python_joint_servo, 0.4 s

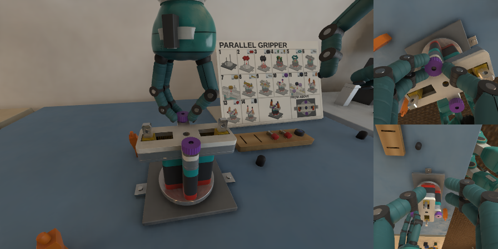R joints 69 95 -48 128 -66 76 46, 344 -250 223, 0 31 -95, -100 -8 -2, 24, tips 0 -21 145, 12 20 147, -12 20 147. L joints 95 27 -71 94 -93 91 -34, 413 -45 146, 1 -1 -100, -51 -86 0, 15, tips 0 16 145, 12 -16 146, -12 -16 146. Torso joints 473. Base. Head -9 30. Camera 197 -14 249, 85 -14 -51, -16 -99 0
right.servo_j([1.205, 1.662, -0.831, 2.228, -1.145, 1.321, 0.801])
right.gripper.move(0.024)
right.move_thumb(0.000, -0.021, 0.145)
right.move_index(0.012, 0.020, 0.147)
right.move_middle(-0.012, 0.020, 0.147)
left.servo_j([1.666, 0.474, -1.239, 1.641, -1.617, 1.590, -0.601])
left.gripper.move(0.015)
left.move_thumb(0.000, 0.016, 0.145)
left.move_index(0.012, -0.016, 0.146)
left.move_middle(-0.012, -0.016, 0.146)
torso.move(0.473)
base.move(0.000, 0.000, 0.000)
head.move(-0.162, 0.532)

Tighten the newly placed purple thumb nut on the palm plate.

right.servo_j([1.205, 1.663, -0.831, 2.228, -1.144, 1.320, 0.799])
right.move_thumb(0.000, -0.022, 0.145)
right.move_index(0.012, 0.020, 0.146)
right.move_middle(-0.012, 0.019, 0.146)
left.servo_j([1.676, 0.478, -1.252, 1.643, -1.604, 1.582, -1.476])
left.gripper.move(0.000)
left.move_thumb(0.000, 0.000, 0.138)
left.move_index(0.012, -0.003, 0.141)
left.move_middle(-0.012, -0.002, 0.141)
head.move(-0.160, 0.532)
